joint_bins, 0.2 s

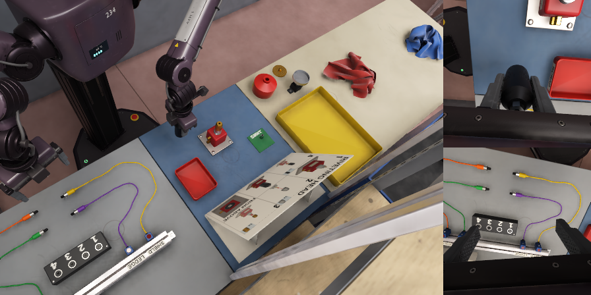R joints 17 138 -5 124 -73 46 122, 328 -394 300, 0 0 -100, 0 100 0, 110. L joints 121 9 -120 105 -59 23 79, 423 2 125, 0 0 -100, 96 -27 0, 36. Torso joints 748. Base. Camera 745 -398 1061, -16 41 -90, 79 60 13

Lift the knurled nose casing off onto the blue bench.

129 128 127 129 128 128 128 255 124 116 107 126 152 121 57 1 129 128 128 128
